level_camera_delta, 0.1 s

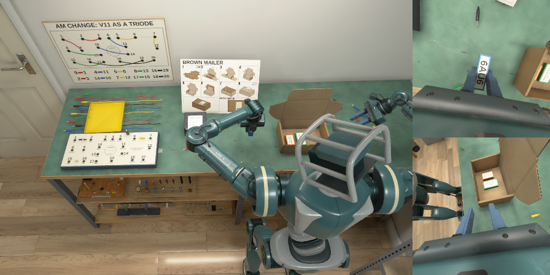R 656 1141 859, -67 74 -2, -2 1 100, 35. L 188 1227 888, 1 98 18, 100 -1 1, 22. Base. Camera 1360, -2 82 57, 100 2 0

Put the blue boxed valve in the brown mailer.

R500500500 L526499501500500500494 B500500500
